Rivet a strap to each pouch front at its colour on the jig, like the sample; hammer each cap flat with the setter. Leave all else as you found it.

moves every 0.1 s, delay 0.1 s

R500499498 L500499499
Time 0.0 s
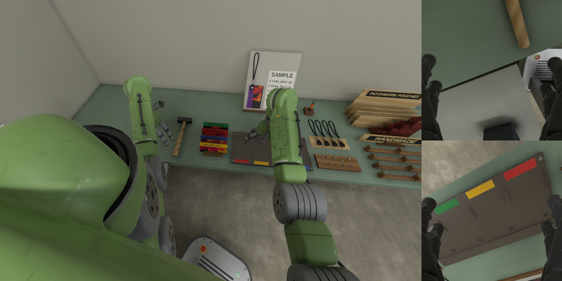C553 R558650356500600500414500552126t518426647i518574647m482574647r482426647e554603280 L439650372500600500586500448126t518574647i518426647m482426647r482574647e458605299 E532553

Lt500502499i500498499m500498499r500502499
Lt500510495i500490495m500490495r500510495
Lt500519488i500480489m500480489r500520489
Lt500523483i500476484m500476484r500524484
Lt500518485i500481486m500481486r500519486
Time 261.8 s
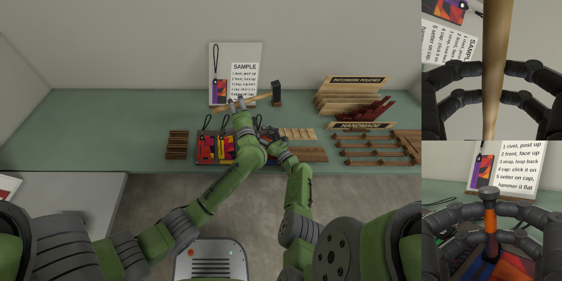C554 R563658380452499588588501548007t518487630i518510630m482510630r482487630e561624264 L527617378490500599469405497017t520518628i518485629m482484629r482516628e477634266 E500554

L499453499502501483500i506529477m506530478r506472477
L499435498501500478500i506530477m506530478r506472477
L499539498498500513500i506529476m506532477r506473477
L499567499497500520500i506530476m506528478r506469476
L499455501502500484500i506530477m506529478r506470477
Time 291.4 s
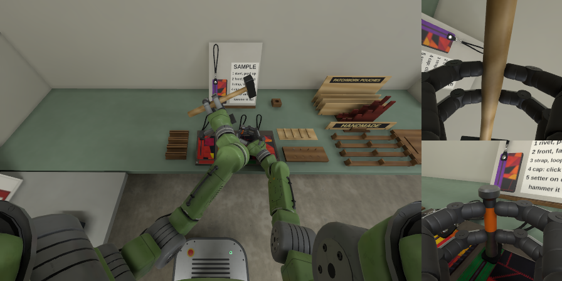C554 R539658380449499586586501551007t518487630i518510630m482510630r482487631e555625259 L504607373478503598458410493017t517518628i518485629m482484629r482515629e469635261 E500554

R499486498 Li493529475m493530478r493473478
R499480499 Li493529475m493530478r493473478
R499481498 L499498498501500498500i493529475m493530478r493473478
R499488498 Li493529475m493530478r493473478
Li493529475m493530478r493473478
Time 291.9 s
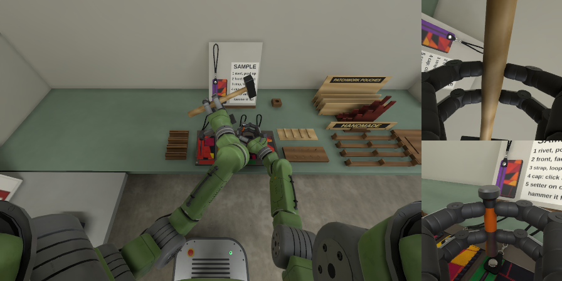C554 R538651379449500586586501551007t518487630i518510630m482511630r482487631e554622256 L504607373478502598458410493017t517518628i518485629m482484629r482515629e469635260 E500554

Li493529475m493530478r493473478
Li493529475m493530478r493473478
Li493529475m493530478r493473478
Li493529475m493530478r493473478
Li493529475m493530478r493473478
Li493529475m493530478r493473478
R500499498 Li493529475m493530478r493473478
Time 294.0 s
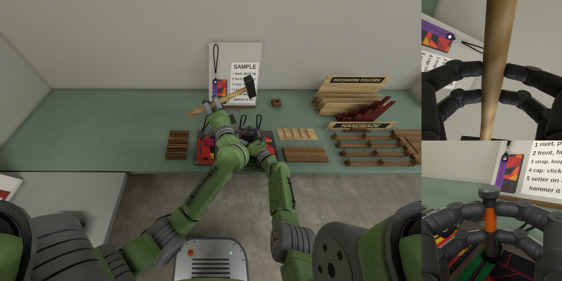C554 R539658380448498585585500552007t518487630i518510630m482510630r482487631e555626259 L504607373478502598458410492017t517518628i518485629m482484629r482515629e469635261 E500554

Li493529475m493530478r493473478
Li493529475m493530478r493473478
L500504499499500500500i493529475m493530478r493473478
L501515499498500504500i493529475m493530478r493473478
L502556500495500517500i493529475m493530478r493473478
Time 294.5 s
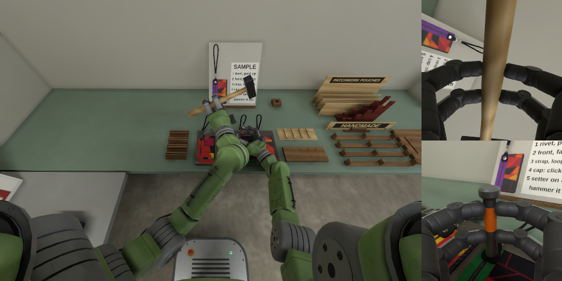C554 R539658380448498585585500552007t518487630i518510630m482510630r482487631e555625259 L504608373478503598458409493017t517518628i518485629m482484629r482515629e469635261 E500554

L502616501491499537500i493529475m493530478r493473478
L500581499494500526500i493529476m492530479r493473479
L499452499504501483500i493529476m492530479r493473479
L499437499504500479500i493529476m492529479r493472478
L500539499497500513500i493529476m493532478r492475480
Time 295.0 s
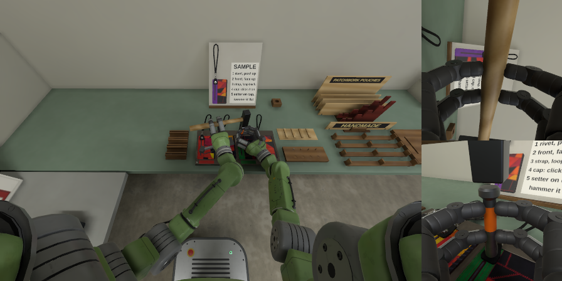C554 R539658380448499585585500552007t518487630i518510630m482510630r482487630e555625259 L504630373477503597481402499017t517518628i518485629m482482629r482513628e466638257 E500554

L499567499494500520500i493530476m492528480r493470478
L499455500504500484500i493529476m492529479r493472478
L500438499504500479500t501481489i500529479m500530478r500472480
L500541498497500514500
L499568499494500521500
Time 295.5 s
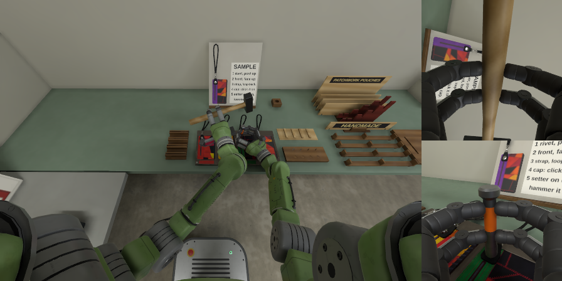C554 R539658380448499585585500552007t519487630i518510630m482510630r482487631e555625259 L505621373477503597474404497017t517518628i518485629m482486629r482517629e467637259 E500554

L499456500504501484500
Ri501485489m501485490r501516491 L500439500504501479500
Ri501485489m501486491r501516492 L500543498497500514500
L499570498494500521500i500529478m500528479r500470478
L499458500503500485500
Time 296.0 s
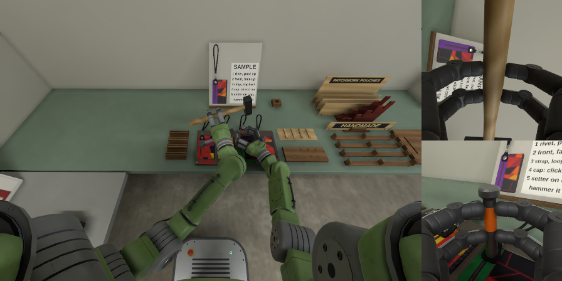C554 R539658380448498585586500552008t518487630i518510630m482510630r482487631e555626260 L505633374477504597486401500017t517519629i518486629m482485629r482516630e466639259 E500554

L499440500504500480500m500530477r500472478
L500544498497500514500i500529477r500475479
L499571498494500521500m500528478r500470477
L499458500503500485500
L499440499504500480500r500472478
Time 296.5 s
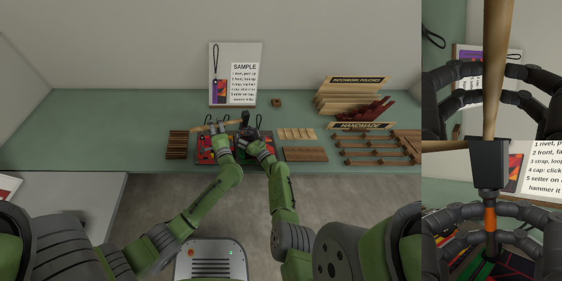C554 R539658380448498585585500552008t518487630i518510630m482510630r482487631e555625260 L505638373476503597492400501017t517518630i518486629m482484629r482516629e466639258 E500554

L500545498497500514500m500532477r500475480
L499571498495500521500m500528479r500470478
Ri501485489m501485490r501516491 L499457500504500485500
L499440500504500480500
R499504497i501485489m501486491r501516491 L500544498496501514500m500533477r500475480
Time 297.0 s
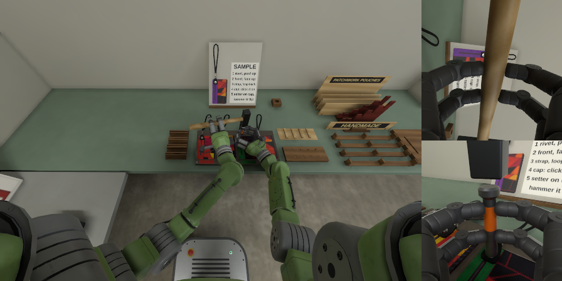C554 R539658380448499585585501552008t518487630i518510630m482510630r482487631e555625259 L505621373477502597475403496017t517518629i518485630m482484629r482515629e467637259 E500554

L499571498494500520500m500528478r500470477
L499458500503500484500
L500440499504500480500r500472478
Ri501485490m501486491r501516492 L500544498497500515500r500475480
L499571498494500521500m500528479r500471478
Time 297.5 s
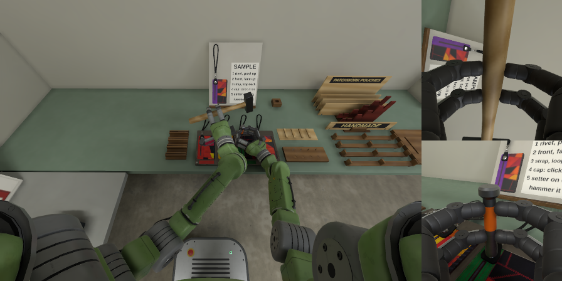C554 R539659380448499585585501552008t518487630i518510630m482510630r482487631e555625259 L505621373477503597474404497017t517518630i518485630m482486629r482517629e467637259 E500554

L499458500503501484500
L499441499504501480500
L499544498497500514500m500532477r500475480
L499570498494500521500m500528479r500470478
Ri501485490m501485490r501516491 L499458499503500485500
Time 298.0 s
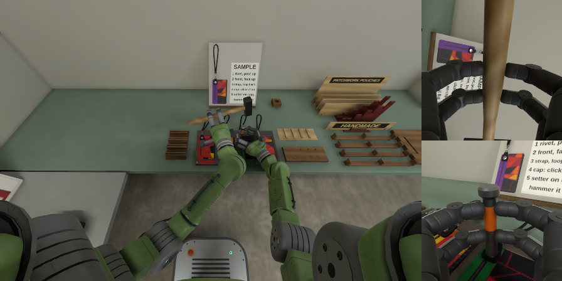C554 R539659380448498585586500552008t518487630i518510630m482510630r482487631e555626260 L505633374476504597486401500017t517518630i518486629m482485629r482516629e466639258 E500554

L500441499504500480500
Ri501485490m501486491r501516492 L500545498497500514500m500532477r500475480
L499570498494500521500m500528479r500471478
L499458500503500485500
L499440499504500480500
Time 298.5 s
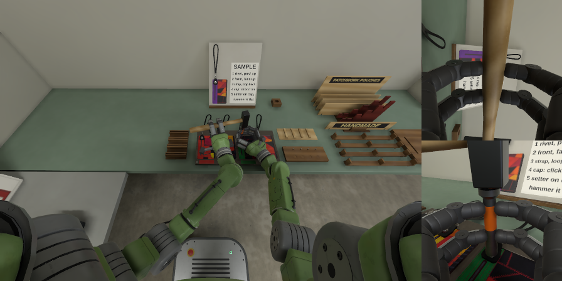C554 R539658380448498585585500552008t518487630i518510630m482510630r482487631e555626259 L505638373476503597492400501017t517518630i518486630m482484629r482515629e466639258 E500554

L499544498497500514500m500532477r500475480
Ri501485490m501486491r501516491 L499570498494500520500m500528479r500471478
Ri501485490m501485490r501516491 L499458500503501485500
L500441499504501480500
Ri501485489m501486491r501516491 L500545498497500514500m500532477r500475480
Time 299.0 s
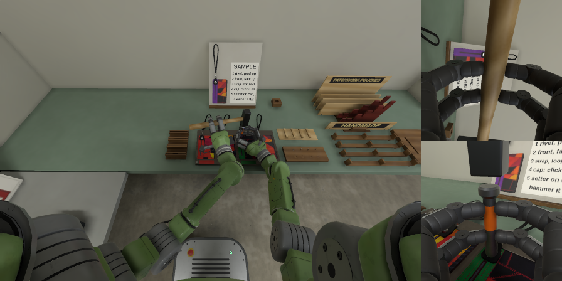C554 R539658380448498585585501552008t518487630i518510630m482510630r482487631e555625259 L505628373477504597481402499017t517518630i518485630m482482629r482514629e466638258 E500554

L499578498494500523500m500528479r500471478
L498479499502500492500
L499413499506500471500
L500411498507500471500m500532477r500475480
Ri501485490m501486491r501516491 L499449498504500481500
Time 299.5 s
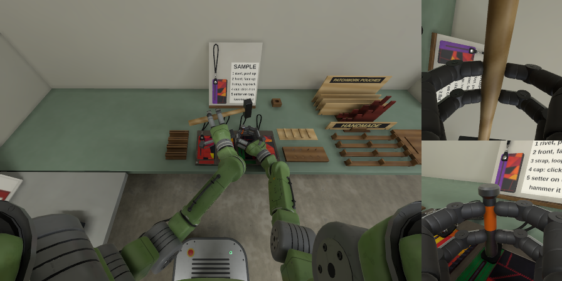C554 R539659380448499585585501552008t518487630i518510630m482510630r482487631e555625259 L505620373477503597472404497017t517518629i518485630m482483629r482515629e467637258 E500554

L499478500502500491500
L499495500
hold
hold
L500510500501500502500
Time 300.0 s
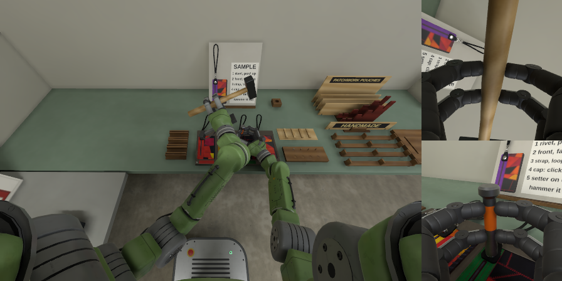C554 R539659380448498585585501552008t518487630i518510630m482510630r482487631e555625259 L504607373478504597457410494017t517518629i518485630m482483629r482515629e469635261 E500554

L500530501500500510500
L500586501495499528500
L499617500492500538500
L499525498499501507500
L500419499507500472500
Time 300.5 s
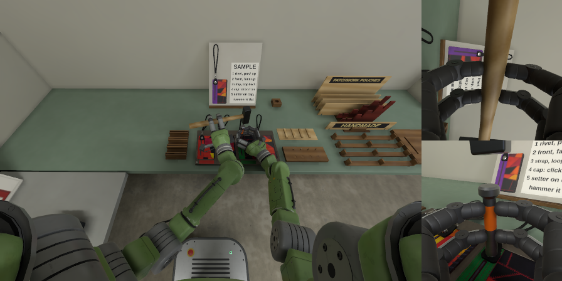C554 R539659380448498586586501552008t518487630i518510630m482510630r482487631e555626259 L504639374476501597494400500017t517518629i518485630m482485629r482516629e466640258 E500554

L500480498501500493500
L500578498493500525500
L498525499498500506500m500527480r500470478
L499419501507500473500
L499481499501500494500m500532478r500474481
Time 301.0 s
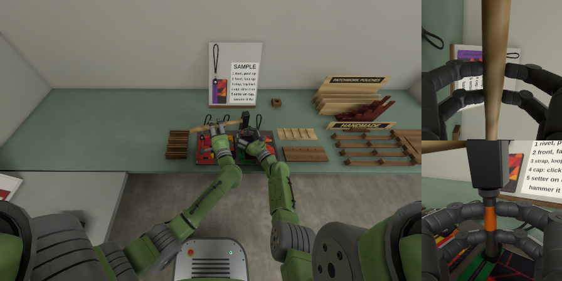C554 R539659380448498585585501552008t518487630i518510630m482510630r482487631e555626259 L505635374477500597489401498017t517519630i518486630m482482629r482514628e466639257 E500554

L500578498493500525500
L499524499498500506500m500527480r500470478
L500420500507500473500
L499482498501500494500t502480487m500532477r500474480
L499579497493500525500
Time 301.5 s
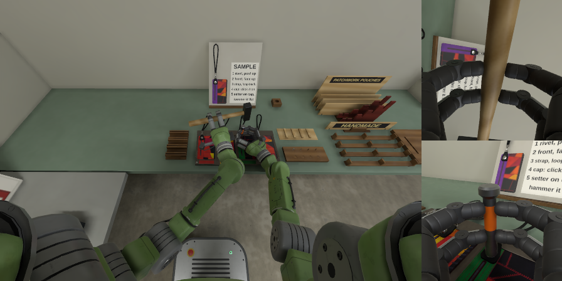C554 R539659380448499585585501552008t518487630i518510630m482510630r482487631e555625259 L505623374477500597475403494017t517518630i518485630m482483629r482515629e467638258 E500554

L499525499498500506500m500527480r500470478
L500419501507501473500
L499481499501500493500t498479486m500531477r500474480
L499579497493500525500
Ri501485490m501485490r501516491 L499525498498500506500t498481487m500527479r500469477
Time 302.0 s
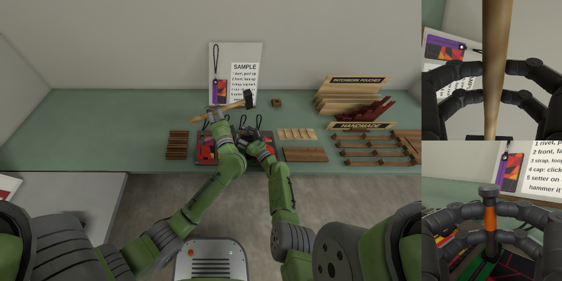C554 R539659380448499585585500552008t518487630i518510630m482510630r482487631e555626259 L505625374477501597478403495017t520518630i518485629m482487629r482518629e467638259 E500554

Ri501485490m501485490r501516491 L500419500507500473500t498480486m500529478r500472479
Ri501485490m501486491r501516491 L500480499501500494500
Ri501485490m501486491r501516491 L499579498493500525500
Ri501485490m501485490r501516491 L498525499498500506500t499482487m501527479r501470478
Ri501485490m501485490r501516491 L500421500507501473500m501530477r501473479
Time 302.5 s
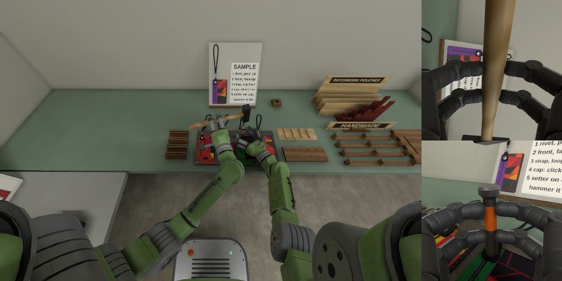C554 R539659380448498586586500552008t518487630i518510630m482510630r482487631e555626260 L504639374476502597493400500017t520518629i518485629m482484629r482515629e466639258 E500554

Ri501485490m501486491r501516492 L500482498501500494500
L499580497494500525500
Ri501485490m501485490r501516491 L498524499498500506500t500482488i501530477m501527479r501470478
Ri501485490m501485490r501516491 L499420501506500473500t501481489i501529477m501530478r501472479
Ri501485490m501486491r501516491 L500482499501500494500t500480488i501529477m501532477r501475481
